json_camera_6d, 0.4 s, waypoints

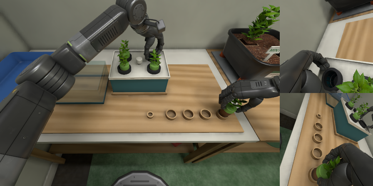R 337 54 448, 0 62 79, -92 -30 24, 33, tips 15 22 125, 21 70 126, 4 70 127, -13 67 122, -28 69 110. L 59 -180 549, 0 61 79, -71 56 -43, 56, tips 15 -9 125, 24 -80 125, 7 -80 125, -10 -42 57, -22 -42 51. Base. Head 0 41. Camera 1244, 0 -61 -79
{"right": {"position": [0.337, 0.054, 0.448], "rotation": [-0.386, 0.728, -0.566, -0.923, -0.302, 0.240], "gripper": 0.033, "thumb": [0.015, 0.022, 0.125], "index": [0.021, 0.070, 0.126], "middle": [0.004, 0.070, 0.127], "ring": [-0.013, 0.067, 0.122], "little": [-0.028, 0.069, 0.110]}, "left": {"position": [0.059, -0.180, 0.549], "rotation": [0.707, 0.559, -0.434, -0.708, 0.559, -0.432], "gripper": 0.056, "thumb": [0.015, -0.009, 0.125], "index": [0.024, -0.080, 0.125], "middle": [0.007, -0.080, 0.125], "ring": [-0.010, -0.042, 0.057], "little": [-0.022, -0.042, 0.051]}, "base": [0.000, 0.000, 0.000], "head": [-0.002, 0.723]}

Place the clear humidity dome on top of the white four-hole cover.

{"right": {"position": [0.338, 0.054, 0.448], "rotation": [-0.386, 0.728, -0.567, -0.923, -0.302, 0.241], "gripper": 0.017, "thumb": [0.015, 0.031, 0.123], "index": [0.021, 0.065, 0.125], "middle": [0.004, 0.065, 0.125], "ring": [-0.013, 0.062, 0.122], "little": [-0.028, 0.064, 0.110]}, "left": {"position": [0.030, -0.217, 0.486], "rotation": [0.706, 0.560, -0.433, -0.708, 0.558, -0.432], "gripper": 0.046, "thumb": [0.015, -0.014, 0.125], "index": [0.024, -0.076, 0.125], "middle": [0.007, -0.076, 0.125], "ring": [-0.009, -0.041, 0.066], "little": [-0.021, -0.039, 0.060]}, "base": [0.000, 0.000, 0.000], "head": [-0.002, 0.723]}
